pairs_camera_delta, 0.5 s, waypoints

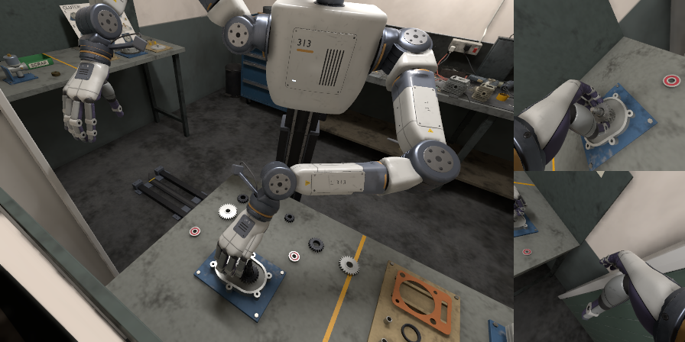R -368 -114 600, -7 75 66, -18 64 -74, 96, tips 15 -12 123, 21 106 124, 4 106 125, -13 107 122, -28 104 102. L -54 204 585, -8 75 65, 68 -44 59, 40, tips 14 -19 124, 21 -74 126, 4 -74 125, -12 -68 122, -28 -70 109. Base. Camera 607, 7 -75 -66

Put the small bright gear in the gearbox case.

R: position x=+0 y=+0 z=+0 | L: position x=-1 y=+7 z=+7 grip=-15 thumb thumb_x=+1 thumb_y=-8 thumb_z=-1 index index_x=+0 index_y=+5 index_z=-1 middle middle_x=+0 middle_y=+3 middle_z=+0 ring ring_x=+0 ring_y=+0 ring_z=+0 little little_x=+0 little_y=+0 little_z=+0 | base forward=+0 left=+0 turn_left=+0.0
